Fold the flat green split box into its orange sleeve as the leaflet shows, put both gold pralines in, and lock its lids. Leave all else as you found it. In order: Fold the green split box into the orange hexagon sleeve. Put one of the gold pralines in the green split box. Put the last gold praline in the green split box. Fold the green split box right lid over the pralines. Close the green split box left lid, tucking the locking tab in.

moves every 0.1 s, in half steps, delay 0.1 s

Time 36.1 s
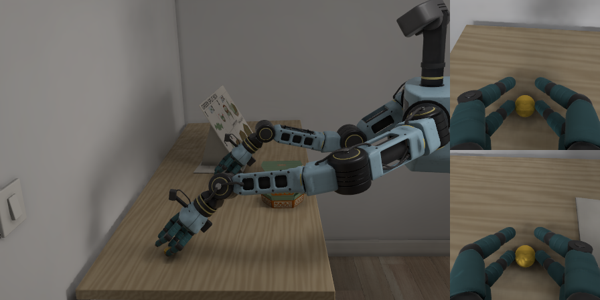C516 R490646674427568503504500600023t519480631i519520631m481522632r481478632e606622675 L454646546427568502504500600024t519520631i519480631m481479632r481522632e569596527

R518458405498502480500m500496499r500504499e472450488 L504392501m500503499r500496498
R523462383498502476500e469438481 L504382501
R530464381498502474500m500495498e467430478 L504380501m500504499
R539464385497502472500r500504498e469426473 L503378503r500496499
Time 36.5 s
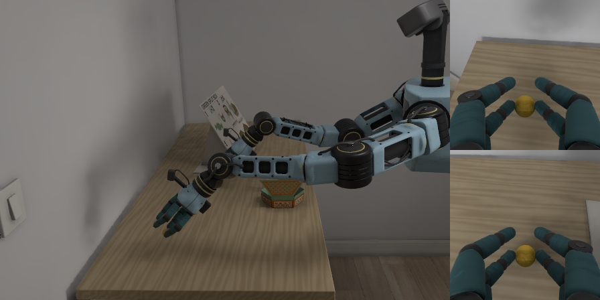C516 R492640662433574503504500600023t519480631i519520631m481522632r481479632e603616674 L454632546427568503504500600024t519520631i519480631m481478632r481521631e569592525

R551464388498504470500e474424472 L504396501
R561462394496504467500m500495499r500505498e479428468 L504432501
R573464402496504467500e484440471 L504466501m500505498r500495499
R585468411496502467500e490456480
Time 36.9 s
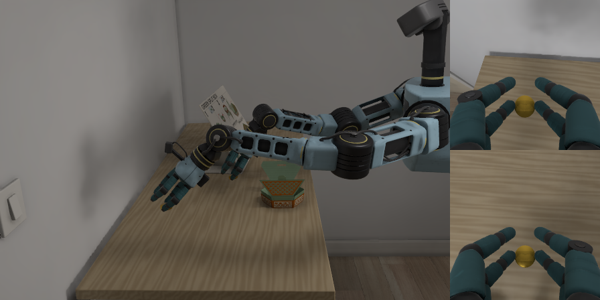C516 R499635644445583504506500600023t519480631i519520631m481521631r481479631e599606670 L455616546427568503504500600024t519520631i519480631m481478632r481521631e569587525

R596474423496502467500e494472492
R609482436496502467500m500494498r500505498e495482509
R619490450496502467500e497494522 Lm500505499
R625494462498502470500r500506498e498500535 Lr500494499
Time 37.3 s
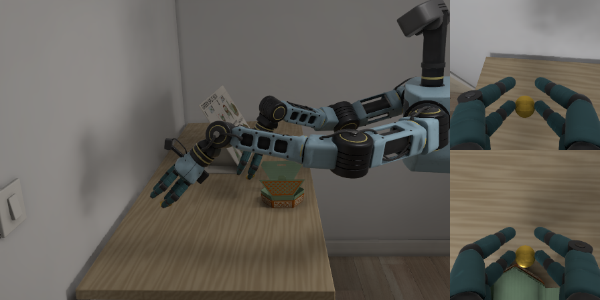C516 R513631631459591503508500600023t519480631i519520631m481521631r481479631e598601669 L455614546427568503504500600024t519520631i519480631m481479631r481521631e569586525

R628500472498502470500m500494498r500506499e499502540
R626506477498502470500e502506539 Lm500506499
R604508485498502474500r500507499e501504528
R568506492 Lr500494498
